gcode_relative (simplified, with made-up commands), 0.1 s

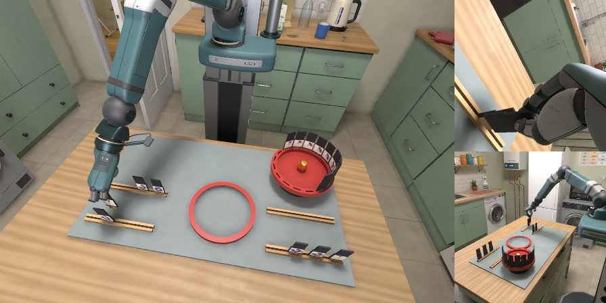R 714 -234 944, 4 -34 -94, 100 9 1, 0, tips 15 38 124, 21 53 125, 4 52 125. Base. Camera 1002 129 1479, -69 -7 -72, -15 99 5

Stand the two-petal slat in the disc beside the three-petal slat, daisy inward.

G91 G1 X-8.7 Y22.7 Z4.2 A0.1 B-0.1 C1.2 S0.4
